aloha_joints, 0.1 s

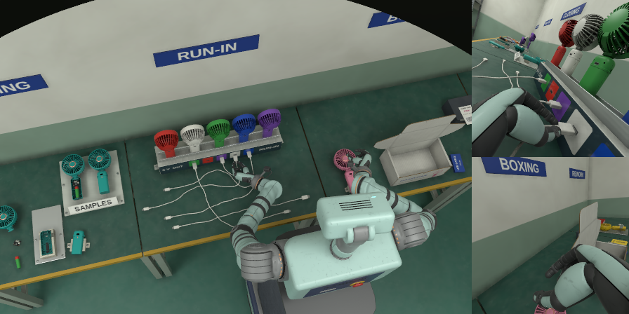R joints 8 40 -31 144 117 126 -96, 391 -248 255, 75 25 -62, 31 -95 -1, 14, tips 13 21 105, 13 58 105, 6 37 62. L joints 28 7 -50 57 98 99 -22, 533 175 51, 95 6 -29, 6 -100 0, 0, tips 10 -34 103, 13 -49 105, 6 -37 55. Torso joints 373. Base. Camera -228 397 1894, 39 -11 -91, -23 -97 2
[0.494, 0.127, -0.879, 1.001, 1.719, 1.729, -0.387, 0.00, 0.010, -0.034, 0.103, 0.013, -0.049, 0.105, 0.006, -0.037, 0.055, 0.139, 0.700, -0.540, 2.507, 2.051, 2.192, -1.668, 0.17, 0.013, 0.021, 0.105, 0.013, 0.058, 0.105, 0.006, 0.037, 0.062, 0.373, 0.000, 0.000, 0.000]

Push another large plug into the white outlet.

[0.507, 0.118, -0.876, 0.979, 1.725, 1.719, -0.378, 0.00, 0.013, -0.039, 0.102, 0.014, -0.043, 0.103, 0.006, -0.037, 0.054, 0.140, 0.700, -0.540, 2.504, 2.054, 2.189, -1.666, 0.17, 0.013, 0.021, 0.105, 0.013, 0.058, 0.105, 0.006, 0.037, 0.061, 0.373, 0.000, 0.000, 0.000]
